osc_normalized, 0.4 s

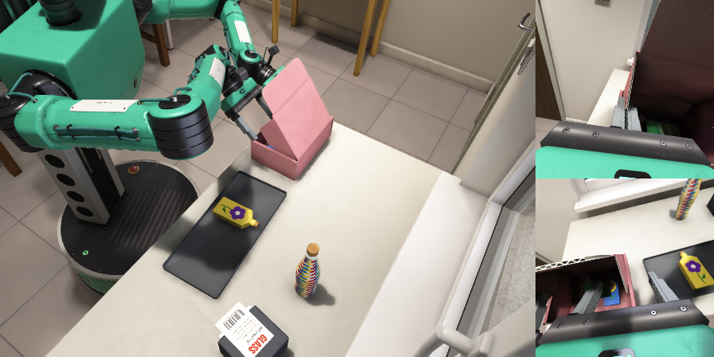R 540 7 878, 71 -27 -65, -37 -93 -2, 83. L 625 187 841, 93 -31 -19, -32 -95 2, 2. Base. Camera 724 -765 1651, -13 61 -78, 97 23 2

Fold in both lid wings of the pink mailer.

[-0.248, -0.257, 0.167, -0.065, 0.150, 0.262, -0.50, 0.000, 0.001, 0.000, 0.000, 0.000, 0.000, 0.93, 0.000, 0.000, 0.000]
